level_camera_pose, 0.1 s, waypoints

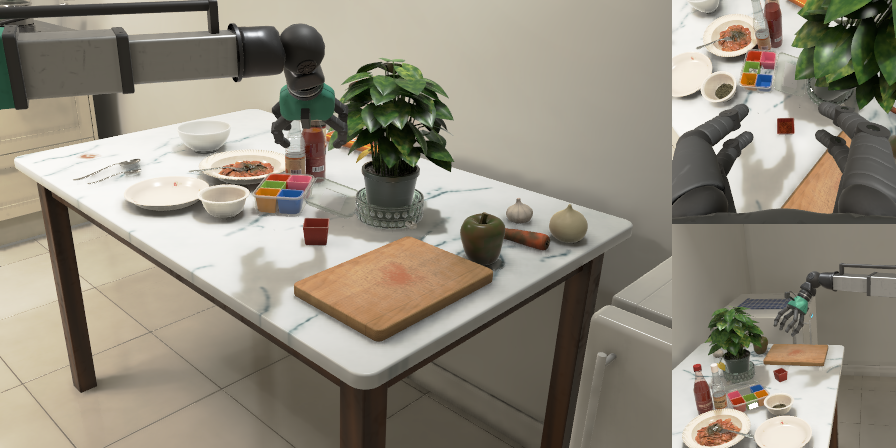R -44 353 1231, 4 73 68, 100 0 -5, 78, tips 18 -47 147, 18 47 147, -18 47 147, -18 -47 146. Camera 588, 0 40 92, 100 0 0
R489588558504573568600500495078t500500500i500500500m500500500r500500500

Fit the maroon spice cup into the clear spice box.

R489592558504572569600500495078
